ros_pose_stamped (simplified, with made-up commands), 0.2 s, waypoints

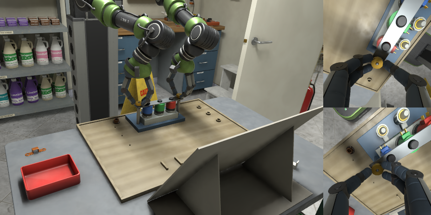R 613 -89 120, 2 5 -100, 50 87 5, 19, tips 0 -19 145, 12 17 147, -12 16 146. L 614 84 118, 0 1 -100, -92 -39 -1, 19, tips 0 20 145, 12 -16 145, -12 -16 146. Base. Camera 1354 -480 523, -74 49 -45, 52 85 7
right_pose: {position: {x: 0.6126, y: -0.0892, z: 0.1199}, orientation: {x: 0.256, y: 0.966, z: 0.027, w: 0.005}}
right_gripper: {position: 0.0186}
right_thumb: {thumb_x: 0.0000, thumb_y: -0.0190, thumb_z: 0.1451}
right_index: {index_x: 0.0115, index_y: 0.0170, index_z: 0.1467}
right_middle: {middle_x: -0.0115, middle_y: 0.0164, middle_z: 0.1462}
left_pose: {position: {x: 0.6137, y: 0.0838, z: 0.1181}, orientation: {x: -0.833, y: 0.553, z: 0.001, w: 0.004}}
left_gripper: {position: 0.0190}
left_thumb: {thumb_x: 0.0000, thumb_y: 0.0201, thumb_z: 0.1450}
left_index: {index_x: 0.0115, index_y: -0.0162, index_z: 0.1455}
left_middle: {middle_x: -0.0115, middle_y: -0.0159, middle_z: 0.1464}
base: {forward: 0.0000, left: 0.0000, turn_left: 0.000}

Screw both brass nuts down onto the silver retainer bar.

right_pose: {position: {x: 0.6121, y: -0.0885, z: 0.1200}, orientation: {x: -0.002, y: 1.000, z: 0.027, w: -0.002}}
right_gripper: {position: 0.0247}
right_thumb: {thumb_x: 0.0000, thumb_y: -0.0220, thumb_z: 0.1451}
right_index: {index_x: 0.0115, index_y: 0.0210, index_z: 0.1467}
right_middle: {middle_x: -0.0115, middle_y: 0.0214, middle_z: 0.1462}
left_pose: {position: {x: 0.6129, y: 0.0837, z: 0.1201}, orientation: {x: -0.955, y: 0.298, z: -0.001, w: 0.002}}
left_gripper: {position: 0.0229}
left_thumb: {thumb_x: 0.0000, thumb_y: 0.0207, thumb_z: 0.1447}
left_index: {index_x: 0.0115, index_y: -0.0197, index_z: 0.1456}
left_middle: {middle_x: -0.0115, middle_y: -0.0181, middle_z: 0.1464}
base: {forward: -0.0002, left: -0.0001, turn_left: 0.000}
